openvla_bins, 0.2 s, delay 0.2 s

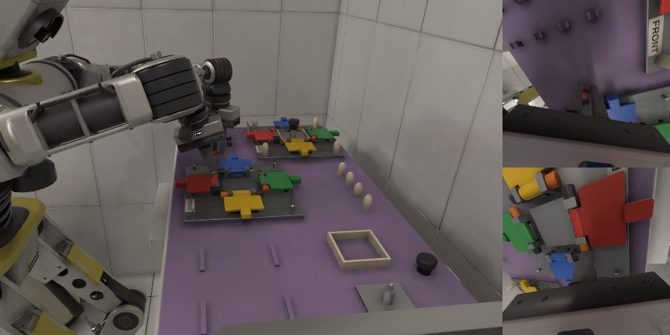R -92 2 921, 28 84 46, -95 31 2, 0. L -91 -52 1029, -3 90 43, 92 20 -34, 14. Base. Camera 461, 3 -90 -44

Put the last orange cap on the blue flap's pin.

128 128 128 128 128 128 0 147 130 112 98 166 135 0 128 128 128
